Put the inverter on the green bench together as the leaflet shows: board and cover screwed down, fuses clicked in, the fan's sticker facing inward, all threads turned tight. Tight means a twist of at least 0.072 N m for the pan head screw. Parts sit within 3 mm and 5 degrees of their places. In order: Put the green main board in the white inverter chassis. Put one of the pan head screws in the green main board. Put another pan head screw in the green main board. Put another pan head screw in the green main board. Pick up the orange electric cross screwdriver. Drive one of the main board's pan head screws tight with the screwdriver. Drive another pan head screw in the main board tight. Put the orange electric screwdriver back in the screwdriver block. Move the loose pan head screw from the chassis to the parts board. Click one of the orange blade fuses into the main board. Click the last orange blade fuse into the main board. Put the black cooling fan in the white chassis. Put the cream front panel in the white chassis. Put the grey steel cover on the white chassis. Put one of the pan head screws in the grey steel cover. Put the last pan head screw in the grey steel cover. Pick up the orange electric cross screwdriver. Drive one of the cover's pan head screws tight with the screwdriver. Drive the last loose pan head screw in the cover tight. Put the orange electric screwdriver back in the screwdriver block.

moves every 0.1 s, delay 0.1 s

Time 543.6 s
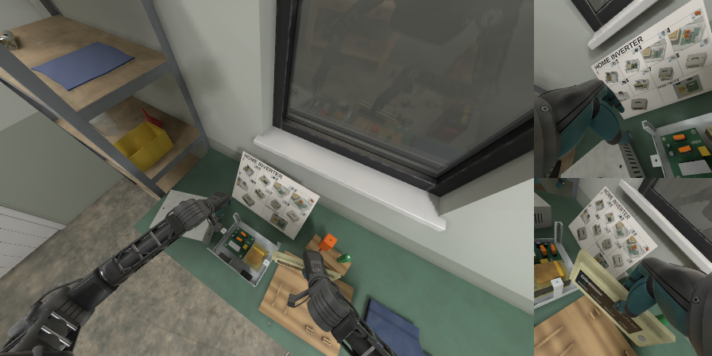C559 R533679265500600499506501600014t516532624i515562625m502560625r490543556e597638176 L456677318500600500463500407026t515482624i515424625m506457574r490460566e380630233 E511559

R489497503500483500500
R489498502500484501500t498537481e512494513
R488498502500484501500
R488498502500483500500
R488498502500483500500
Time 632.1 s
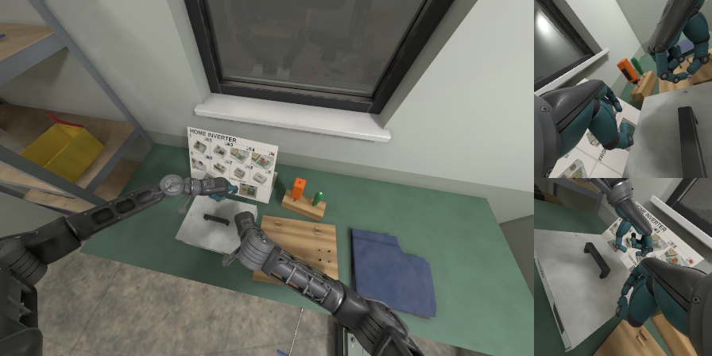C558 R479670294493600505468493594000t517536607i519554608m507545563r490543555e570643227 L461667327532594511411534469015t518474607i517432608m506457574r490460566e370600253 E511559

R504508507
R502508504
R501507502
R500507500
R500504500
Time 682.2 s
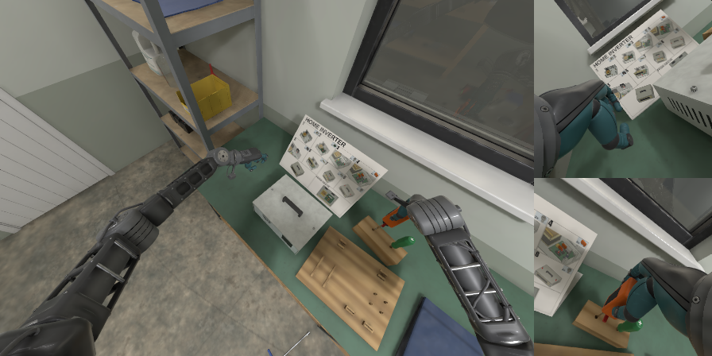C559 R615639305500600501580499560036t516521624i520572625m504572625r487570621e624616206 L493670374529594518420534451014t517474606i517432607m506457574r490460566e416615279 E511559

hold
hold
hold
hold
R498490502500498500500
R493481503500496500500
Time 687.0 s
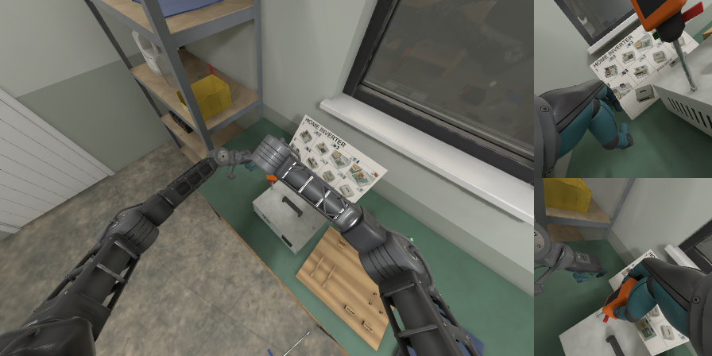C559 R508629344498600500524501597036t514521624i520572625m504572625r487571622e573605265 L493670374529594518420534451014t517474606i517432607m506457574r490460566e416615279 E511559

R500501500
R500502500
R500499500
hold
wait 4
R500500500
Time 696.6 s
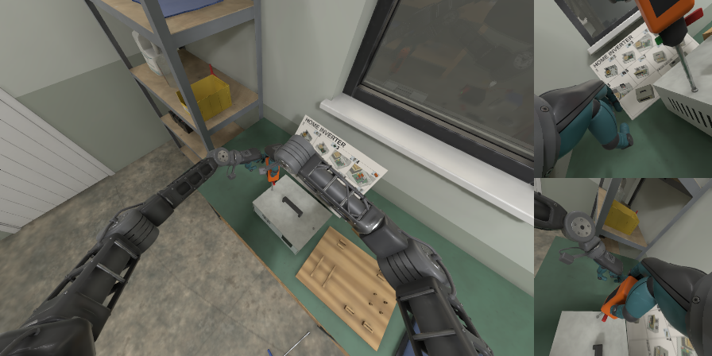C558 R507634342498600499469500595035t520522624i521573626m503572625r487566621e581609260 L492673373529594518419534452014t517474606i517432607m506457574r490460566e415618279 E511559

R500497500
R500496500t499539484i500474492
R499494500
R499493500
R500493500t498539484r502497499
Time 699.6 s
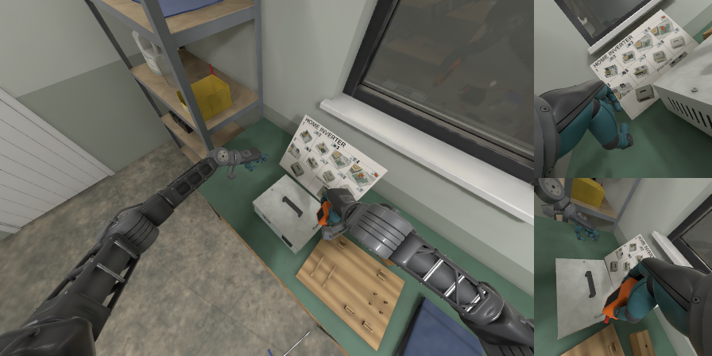C559 R549626300498600500499500600036t513521624i520571625m503573625r486569622e623607227 L493670374529594518420534451014t517474606i517432607m506457574r490460566e416615279 E511559

Rt503540484r503493498
R499501500
R498503500
R498505500
R498504501
R499503501
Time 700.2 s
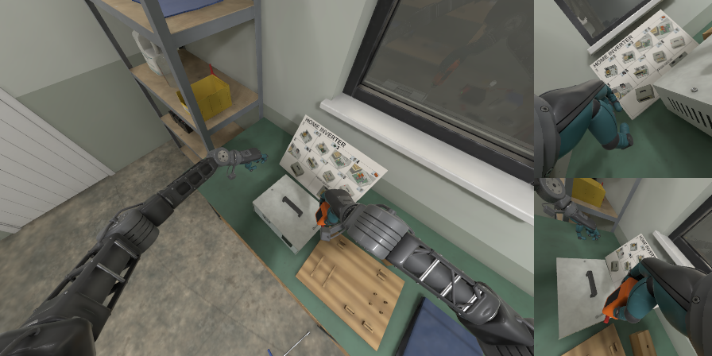C559 R548628300498600500499500600036t513521624i521571625m503573625r487569622e622608227 L493670374529594518420534451014t517474606i517432607m506457574r490460566e416615279 E511559

R500502500
R500502500
R500501500
R500501500t504540484r502494498
R501501500
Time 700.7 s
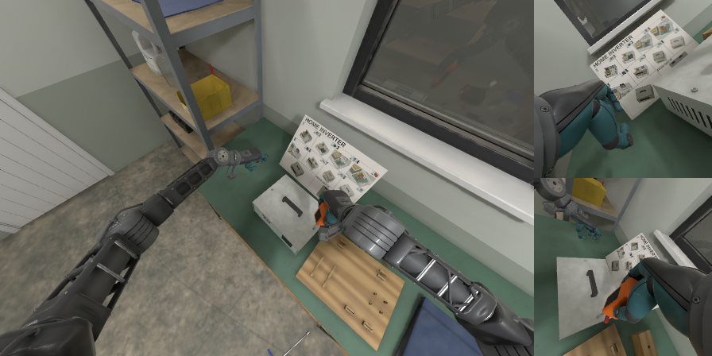C559 R548629300498600500499500600036t513521624i521571625m503573625r487569622e622609227 L493670374529594518420534451014t517474606i517432607m506457574r490460566e416615279 E511559

R501502501
hold
R500499500
hold
hold
hold
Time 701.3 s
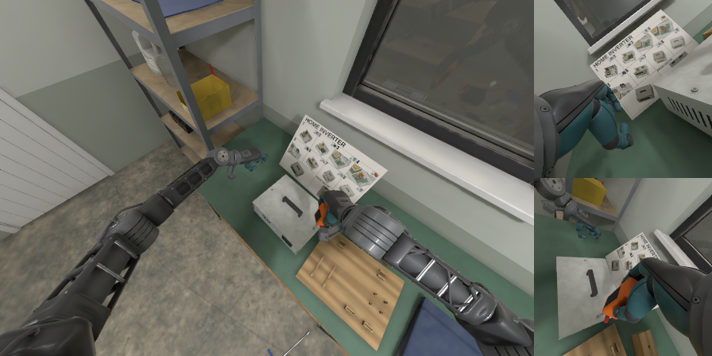C559 R548630300498600500499500600036t514521624i521571625m503572625r487569621e622609226 L493670374529594518420534451014t517474606i517432607m506457574r490460566e416615279 E511559

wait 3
R500501500
R500503500
R500505500
hold
hold
R500505499
hold
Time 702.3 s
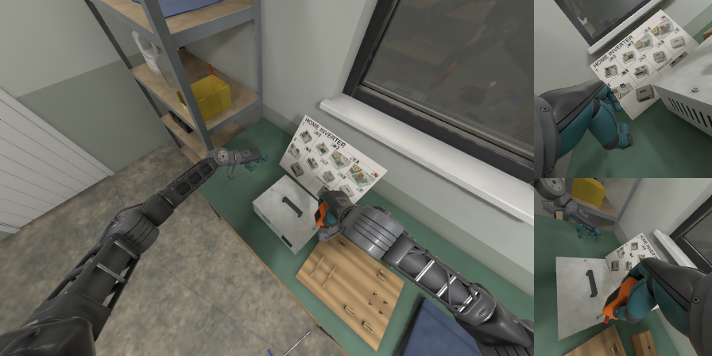C558 R547633299498600501500499600036t514521624i521571625m503572625r487569621e620612224 L492673373529594518419534452014t517474606i517432607m506457574r490460566e415618279 E511559

Rt504541484r502495499
hold
hold
hold
hold
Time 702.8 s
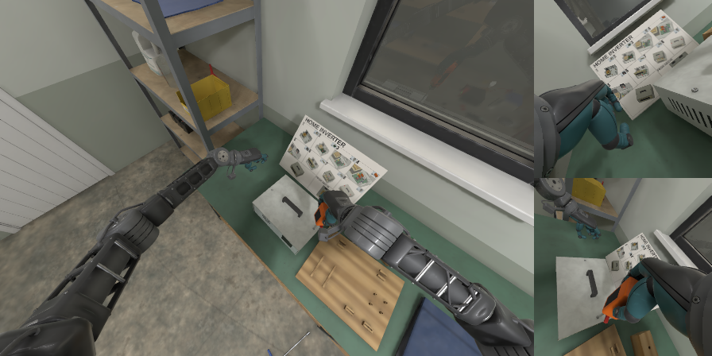C558 R547633299498600501500499600036t515521624i521571625m503572625r487569621e620612224 L492673373529594518419534452014t517474606i517432607m506457574r490460566e415618279 E511559

hold
hold
R500504499
R500505499
hold
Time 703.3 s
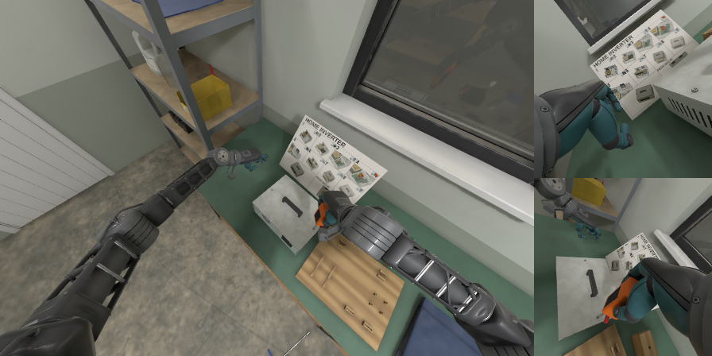C559 R548630301498600501499499600036t515521624i521571625m503572625r487569621e622609226 L493670374529594518420534451014t517474606i517432607m506457574r490460566e416615279 E511559

hold
hold
hold
hold
hold
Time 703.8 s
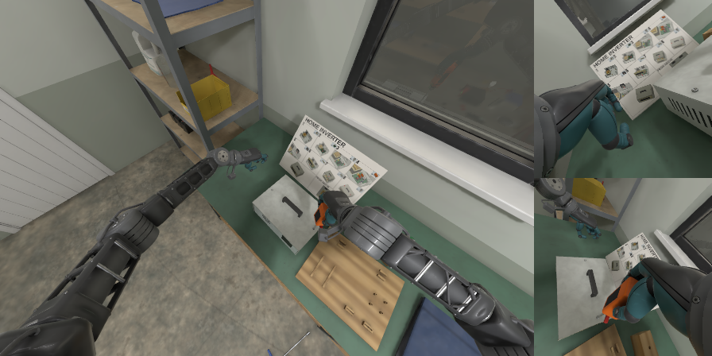C559 R548630301498600501499499600036t515521624i521571625m503572625r487569621e622609226 L493670374529594518420534451014t517474606i517432607m506457574r490460566e416615279 E511559

hold
R500505499
hold
hold
hold
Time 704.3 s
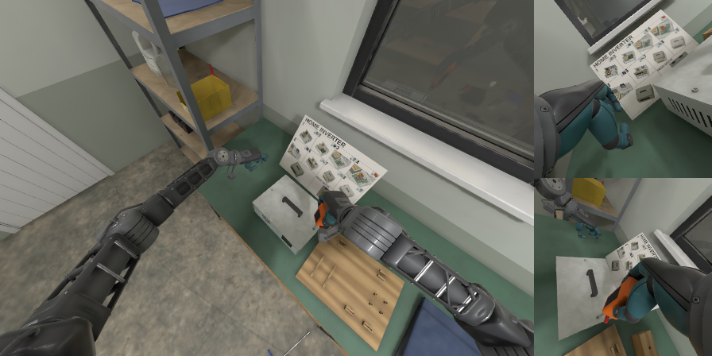C559 R548630301498600501499499600036t515521624i521571625m503572625r487569621e622609226 L493670374529594518420534451014t517474606i517432607m506457574r490460566e416615279 E511559

hold
hold
hold
hold
hold
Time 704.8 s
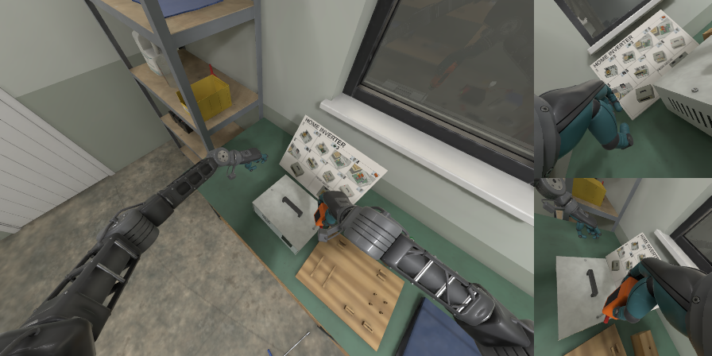C559 R548631301498600501499499600036t515521624i521571625m503572625r487569621e622609226 L493670374529594518420534451014t517474606i517432607m506457574r490460566e416615279 E511559

hold
R501505499
hold
hold
hold
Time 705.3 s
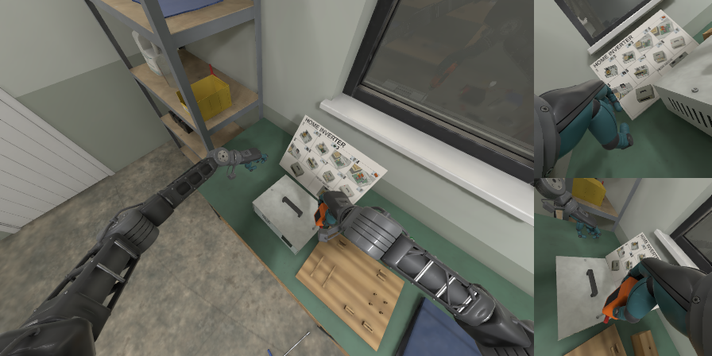C558 R547634299498600501500499600036t515521624i521571625m503572625r487569621e620612224 L492673373529594518419534452014t517474606i517432607m506457574r490460566e415618279 E511559

hold
hold
hold
hold
hold
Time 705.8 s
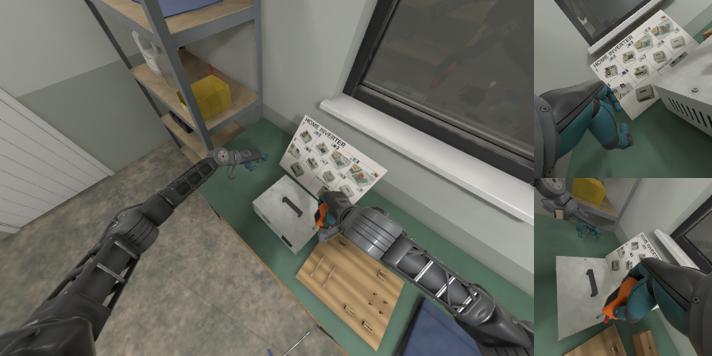C559 R548631301498600501499499600036t515521624i521571625m503572625r487569621e622609226 L493670374529594518420534451014t517474606i517432607m506457574r490460566e416615279 E511559

hold
Rt505541484
hold
R500505499
hold
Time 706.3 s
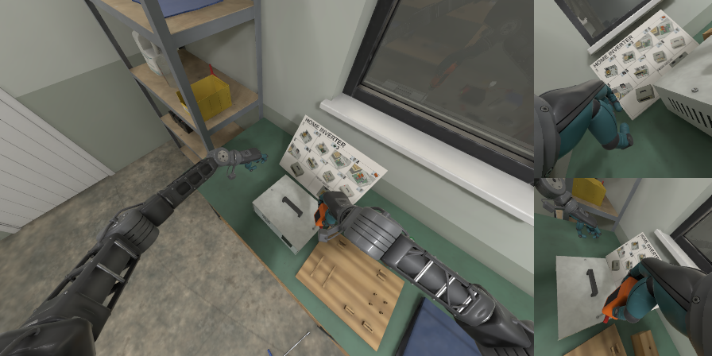C559 R548631300498600501499499600036t516521624i521571625m503572625r487569621e622609225 L493670374529594518420534451014t517474606i517432607m506457574r490460566e416615279 E511559

hold
hold
hold
hold
hold
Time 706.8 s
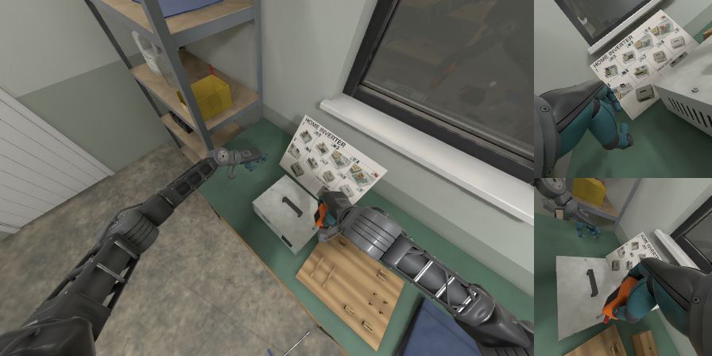C558 R547634299498600501499499600036t515521624i521571625m504572625r487569621e620612223 L492673373529594518419534452014t517474606i517432607m506457574r490460566e415618279 E511559

R501505499
Rt513541484i498479493m500484494r502492498
Rt518542484i498482494
R503505499499502500500t521542484r502492498
hold
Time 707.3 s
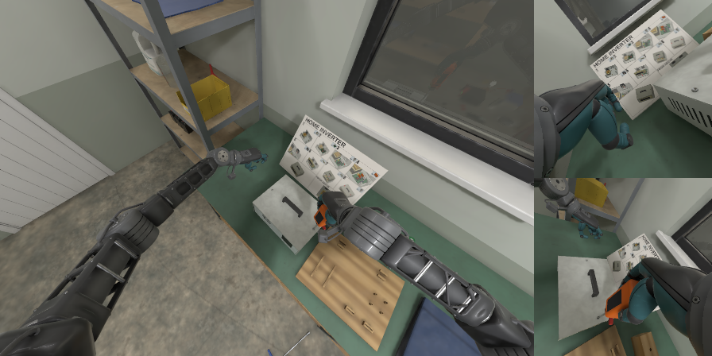C558 R547634299498600501498499600036t505520623i521568625m505573625r487572622e620612223 L492673373529594518419534452014t517474606i517432607m506457574r490460566e415618279 E511559

R500505499t517542483
hold
Rt518543483r502494499
hold
Rt521543483
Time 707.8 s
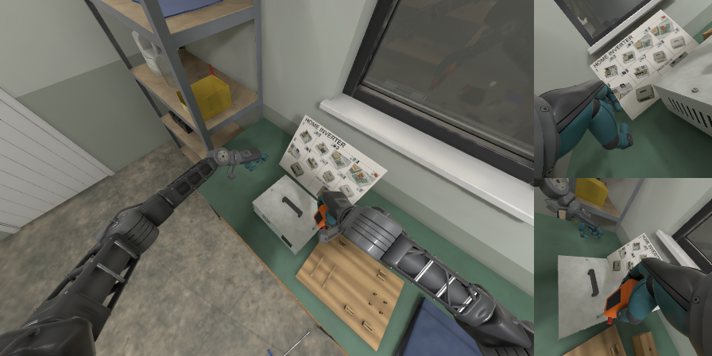C559 R548631300498600500496500600036t507520623i521569625m505574625r488572622e622609225 L493670374529594518420534451014t517474606i517432607m506457574r490460566e416615279 E511559

hold
Rt523543482m498484495
hold
hold
hold
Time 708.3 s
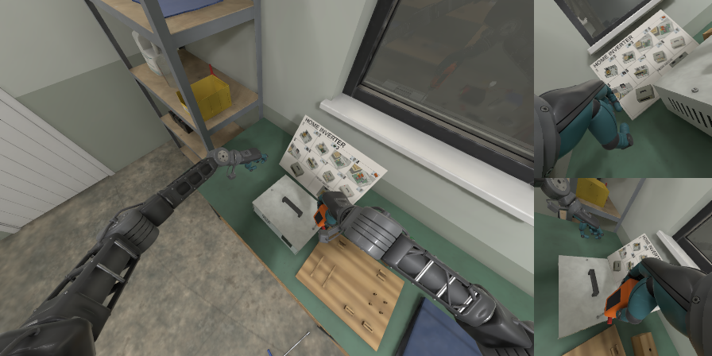C559 R548631300498600500496499600036t508520623i521569625m504574625r488572622e622609225 L493670374529594518420534451014t517474606i517432607m506457574r490460566e416615279 E511559

hold
hold
hold
hold
R501503499500497500500
R501503499500492500500
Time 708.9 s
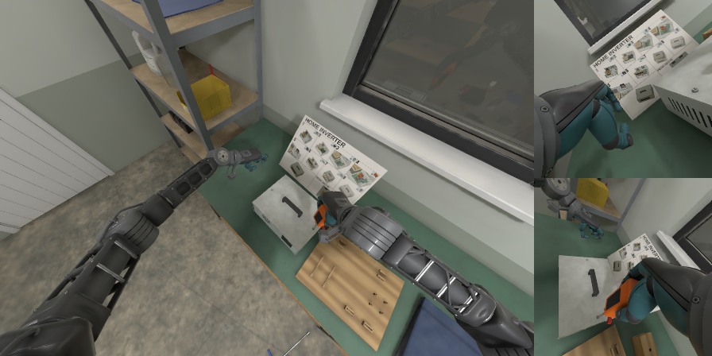C559 R548631300498600500495500600036t509520624i521569625m504574625r488572622e622609225 L493670374529594518420534451014t517474606i517432607m506457574r490460566e416615279 E511559

R501502499499489501500
R501502499499488501500i499479493r500494499
R501502499500488500500
R500502498500489500500
R500502498500494500500i499476493m500487496r501495499
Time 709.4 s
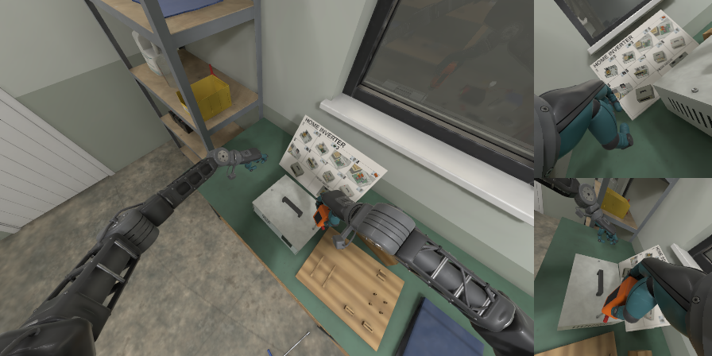C559 R549631300498600500470500596036t519521624i520571625m503572625r487568621e626606222 L493670374529594518420534451014t517474606i517432607m506457574r490460566e416615279 E511559

R500501499t511541483
hold
Rt508541483
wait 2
R500501499499497500500t507540483r501496499
R500501499499493500500
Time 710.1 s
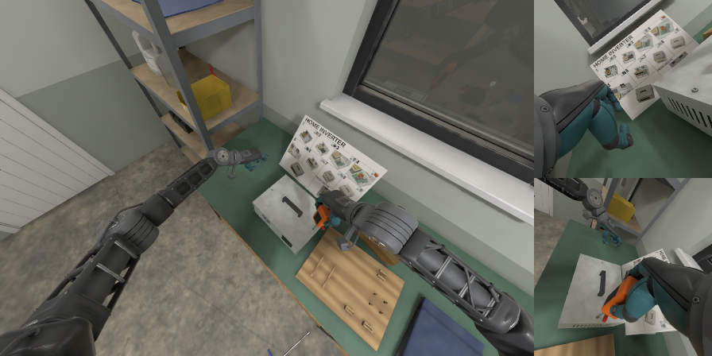C559 R549631300498600500466499594036t521522624i520572625m503572625r487567621e627605221 L493670374529594518420534451014t517474606i517432607m506457574r490460566e416615279 E511559

R501501499500491500500t505540484i500475492
R501500499500491500500
Rt501539484i500474492m501488496
R500500500499499500500
Rt498539485r501499500
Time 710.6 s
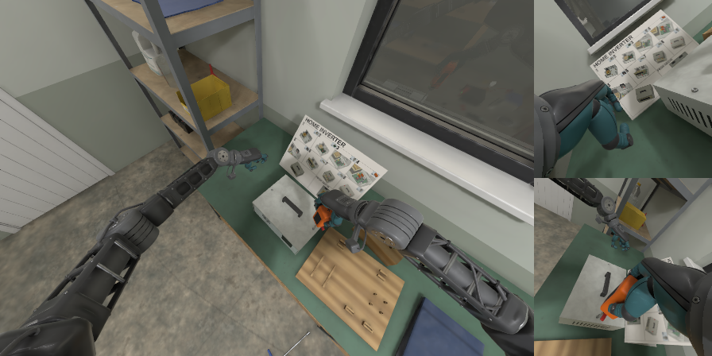C558 R547634298498600500454499589034t525523624i519573625m502571624r487565621e626606218 L492673373529594518419534452014t517474606i517432607m506457574r490460566e415618279 E511559

Rt497539485
hold
Rt496539484r501499500
hold
R500499499t495539484m502488496r501499500
R500498499500499500500
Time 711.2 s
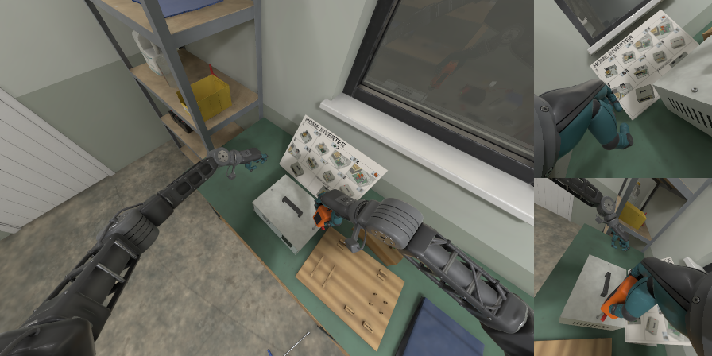C559 R549631300498600499453500588035t523522624i519573625m502571625r487566621e628604220 L493670374529594518420534451014t517474606i517432607m506457574r490460566e416615279 E511559

R500496500t495539484
R500494500499499500500
R500493500t496539484m501486495r502495499
R500493501
R500493501
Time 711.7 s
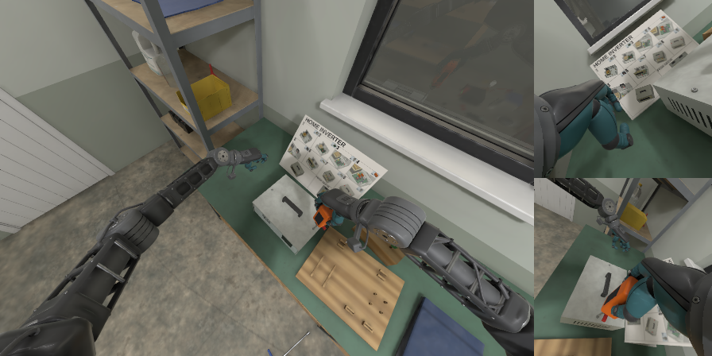C559 R549629299498600499452500588036t518522624i519573625m504572625r487568622e628603221 L493670374529594518420534451014t517474606i517432607m506457574r490460566e416615279 E511559

R500494501
R501496500
hold
hold
Rt498540484i501476493
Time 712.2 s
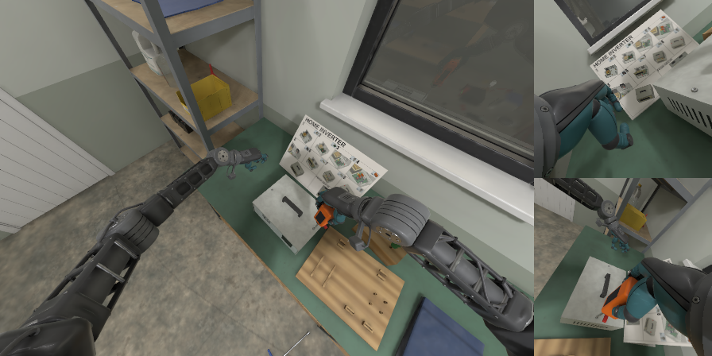C559 R549627300498600499452500588036t516521624i519572625m504572625r487569623e628602221 L493670374529594518420534451014t517474606i517432607m506457574r490460566e416615279 E511559

R501499500501501500500
R506498500501504500500
R513497501500508500500r502491497
R521496501500513500500
R527496501500517500500
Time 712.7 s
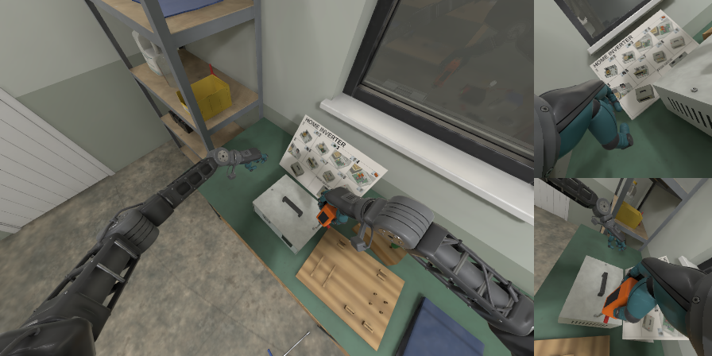C559 R552627300498600499457500590036t513521624i521571625m504573625r488570623e629602220 L493670374529594518420534451014t517474606i517432607m506457574r490460566e416615279 E511559

R529497500500518500500
R528499501500518499500t503541484r501492497
R527502502500518499500
R526505503500518500500
R527506502500518500500r501493498
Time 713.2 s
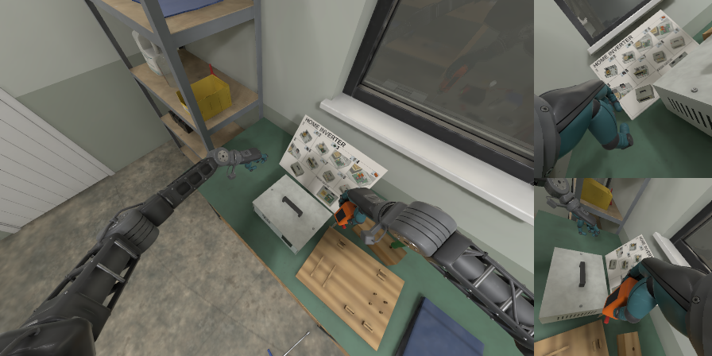C559 R566626300498600500488500599036t513521624i521570625m504572625r488570622e633598213 L493670374529594518420534451014t517474606i517432607m506457574r490460566e416615279 E511559

R527506502500518499500
R527505503500518499500
R526505503500518500500e503495495
R526506502500518500500
R527506502500518499500t504541484
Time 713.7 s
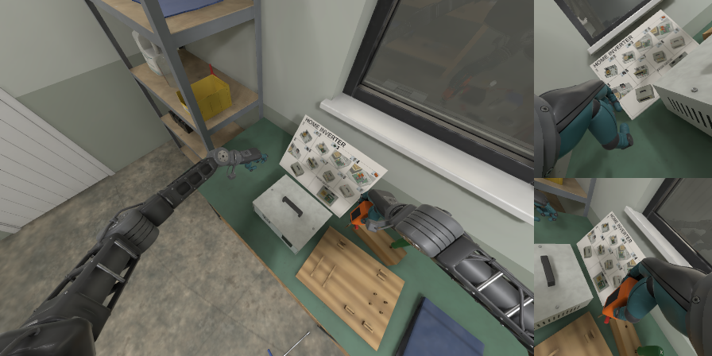C559 R580630302498600501522500598036t513521624i521570625m504572625r488570622e635596208 L493670374529594518420534451014t517474606i517432607m506457574r490460566e416615279 E511559

R526506502499518499500
R526505503500518499500
R526505503500518499500
R526505502500518500500
R526506503500518500500
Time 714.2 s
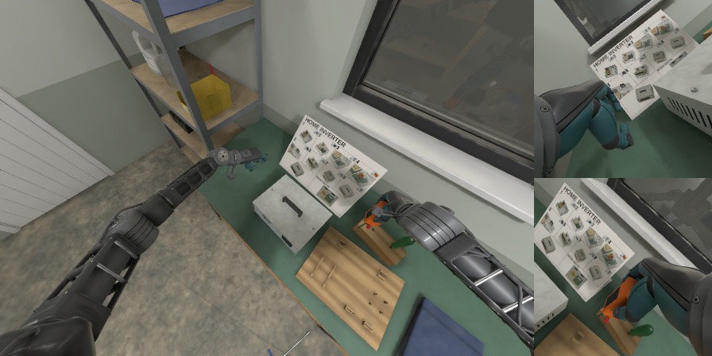C559 R594633303499600501553500585036t514521624i521571625m504572625r488570622e635596207 L493670374529594518420534451014t517474606i517432607m506457574r490460566e416615279 E511559

R527506503500518499500t505541484
R528507502500518499500
R529509502500517499500
R526509501500514500500
R521508501500511500500
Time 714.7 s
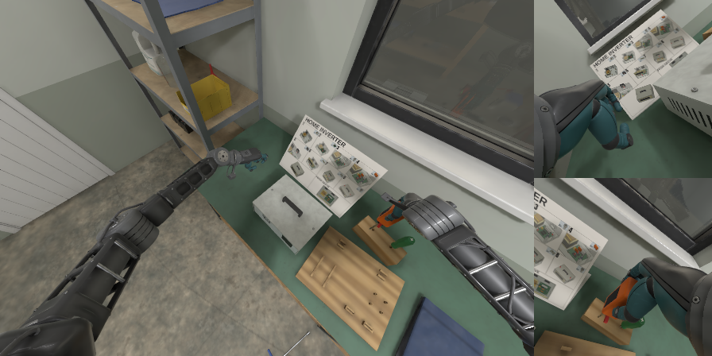C558 R608641303499600501578500563036t515521624i521571625m504572625r488569622e632601206 L492673373529594518419534452014t517474606i517432607m506457574r490460566e415618279 E511559

R512505500500506499500
R504502500
hold
hold
hold
R500500500500501500500
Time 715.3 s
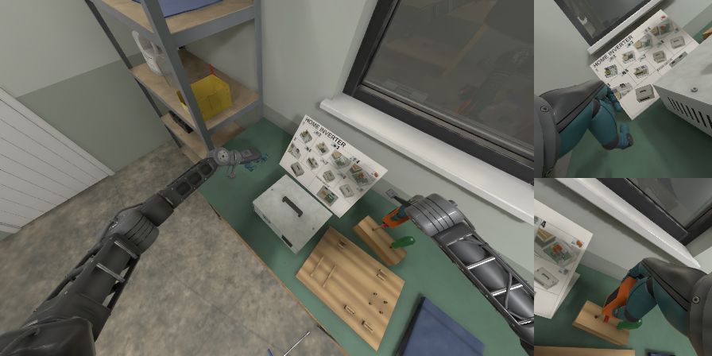C559 R615641305500600501583499555036t515521624i521571625m504572625r488569622e634599207 L493670374529594518420534451014t517474606i517432607m506457574r490460566e416615279 E511559

R500502501500501501500
R501504501501501501500
R501504501501502501500
R501504501
R500503501
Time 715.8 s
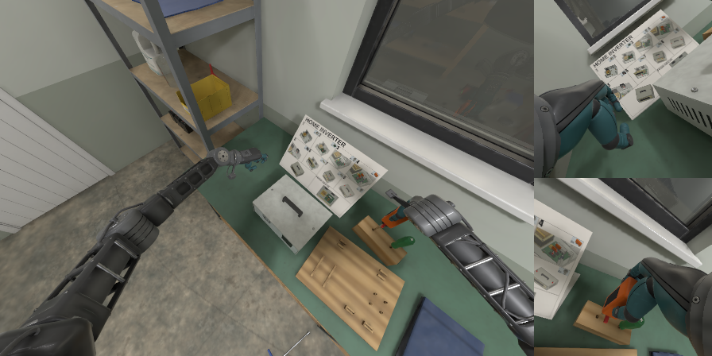C559 R615642305499600502585500553036t515521624i521571625m504572625r488569622e634599207 L493670374529594518420534451014t517474606i517432607m506457574r490460566e416615279 E511559

R500503500
R500503500
R500503500
R500503501
R500502500
